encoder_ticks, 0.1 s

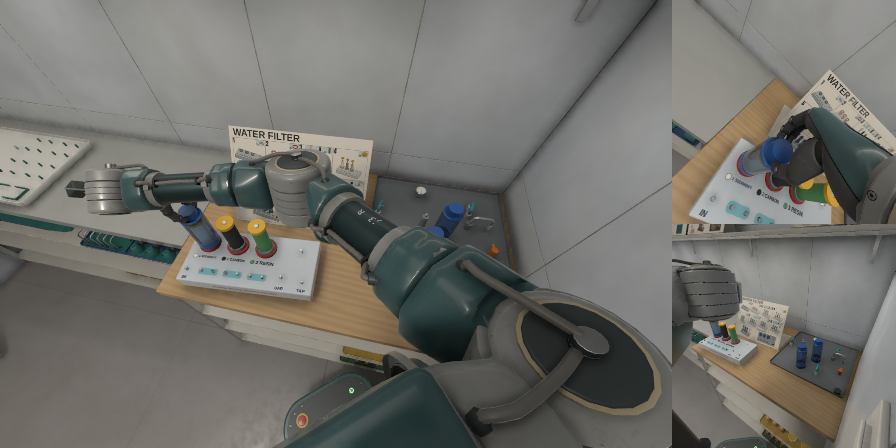R joints 73 -6 -86 58 36 -90 98, 642 122 209, 1 0 -100, 84 -54 1, 33, tips 14 22 124, 24 69 126, 6 71 125, -10 43 55, -22 42 51. Torso joints 828. Base. Head -27 56. Camera 118 -33 738, 50 -25 -83, -45 -89 0
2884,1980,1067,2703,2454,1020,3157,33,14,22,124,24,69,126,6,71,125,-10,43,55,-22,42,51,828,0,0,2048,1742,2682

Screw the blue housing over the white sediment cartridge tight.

2885,1980,1067,2701,2456,1024,3148,35,14,20,124,24,71,126,6,72,125,-11,43,55,-22,42,50,828,0,0,2048,1743,2682
